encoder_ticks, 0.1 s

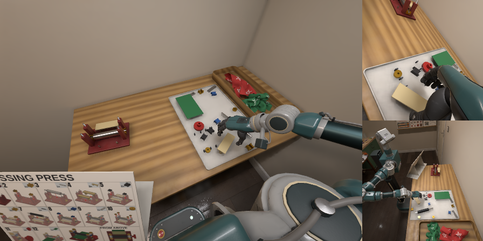R joints 74 114 -98 133 89 -33 -16, 311 -339 889, 0 0 -100, 87 50 0, 67, tips 15 6 124, 21 88 126, 4 88 126, -13 88 122, -28 90 109. Torso joints 675. Base. Head -23 52. Camera 120 -35 1390, 57 -24 -79, -39 -92 0
2885,3345,930,3557,3061,1678,1861,67,15,6,124,21,88,126,4,88,126,-13,88,122,-28,90,109,675,0,0,2048,1788,2639

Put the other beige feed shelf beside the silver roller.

2873,3331,904,3546,3036,1710,1868,50,15,17,124,21,78,126,4,77,126,-13,77,122,-28,80,109,675,0,0,2048,1788,2639
